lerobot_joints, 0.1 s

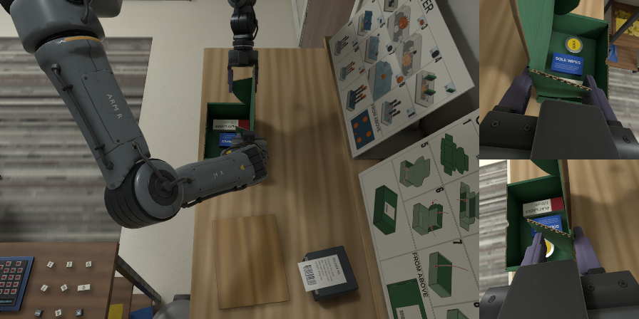R joints 36 53 -82 91 -30 16 23, 359 -144 954, 1 77 -64, 100 -2 0, 41. L joints 41 44 -92 91 -24 9 29, 348 57 946, -1 -76 -64, -100 2 0, 69. Torso joints 667. Base. Camera 316 -733 1831, 2 51 -86, 100 -1 1
{"right_j1.pos": 35.7, "right_j2.pos": 52.8, "right_j3.pos": -82.5, "right_j4.pos": 90.9, "right_j5.pos": -29.8, "right_j6.pos": 16.2, "right_j7.pos": 22.9, "right_grip.pos": 43, "left_j1.pos": 41.0, "left_j2.pos": 43.5, "left_j3.pos": -92.3, "left_j4.pos": 91.4, "left_j5.pos": -23.7, "left_j6.pos": 9.2, "left_j7.pos": 28.8, "left_grip.pos": 73, "t1.pos": 666.6, "forward.pos": 0.0, "left.pos": 0.0, "turn_left.pos": 0.0}

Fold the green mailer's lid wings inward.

{"right_j1.pos": 36.0, "right_j2.pos": 51.6, "right_j3.pos": -82.1, "right_j4.pos": 90.1, "right_j5.pos": -29.9, "right_j6.pos": 15.7, "right_j7.pos": 23.6, "right_grip.pos": 11, "left_j1.pos": 41.1, "left_j2.pos": 43.5, "left_j3.pos": -92.3, "left_j4.pos": 91.4, "left_j5.pos": -23.8, "left_j6.pos": 9.1, "left_j7.pos": 28.7, "left_grip.pos": 62, "t1.pos": 666.6, "forward.pos": -0.1, "left.pos": -0.2, "turn_left.pos": 0.0}
